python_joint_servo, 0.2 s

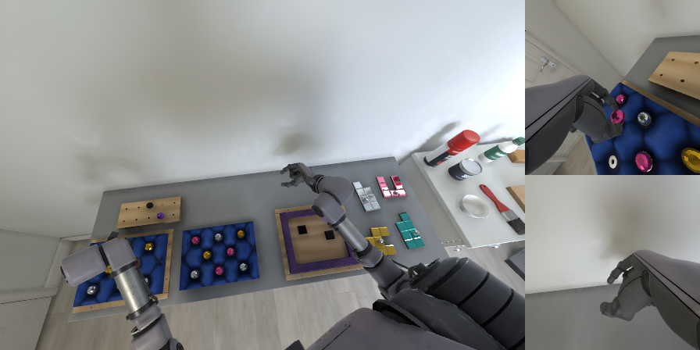R joints -19 18 129 16 -55 69, 438 -271 152, 39 63 -67, 79 -60 -11, 22, tips 15 21 125, 23 72 126, 5 43 74, -11 40 66, -27 38 59. L joints 14 10 94 -20 -84 44, 518 419 110, -5 6 -100, -68 -74 -1, 12, tips 14 -28 124, 22 -65 125, 5 -45 64, -12 -42 57, -28 -39 52. Torso joints 529. Base. Camera 214 -33 802, 39 -23 -89, -52 -85 0
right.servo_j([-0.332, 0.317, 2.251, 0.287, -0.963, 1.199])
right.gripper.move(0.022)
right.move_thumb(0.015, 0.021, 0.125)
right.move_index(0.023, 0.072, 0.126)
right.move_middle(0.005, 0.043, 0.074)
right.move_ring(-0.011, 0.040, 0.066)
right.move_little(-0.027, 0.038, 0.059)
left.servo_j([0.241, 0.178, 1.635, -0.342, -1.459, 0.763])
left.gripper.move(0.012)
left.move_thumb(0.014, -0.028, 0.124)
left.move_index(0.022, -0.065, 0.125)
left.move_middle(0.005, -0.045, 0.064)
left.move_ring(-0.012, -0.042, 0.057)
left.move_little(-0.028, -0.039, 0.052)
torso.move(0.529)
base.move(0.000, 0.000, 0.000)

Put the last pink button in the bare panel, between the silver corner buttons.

right.servo_j([-0.333, 0.314, 2.251, 0.283, -0.963, 1.198])
right.move_index(0.022, 0.072, 0.126)
right.move_middle(0.005, 0.044, 0.073)
right.move_ring(-0.011, 0.040, 0.065)
left.servo_j([0.105, 0.282, 1.783, -0.183, -1.414, 0.669])
left.gripper.move(0.000)
left.move_thumb(0.016, -0.035, 0.123)
left.move_index(0.021, -0.059, 0.124)
left.move_little(-0.027, -0.039, 0.052)
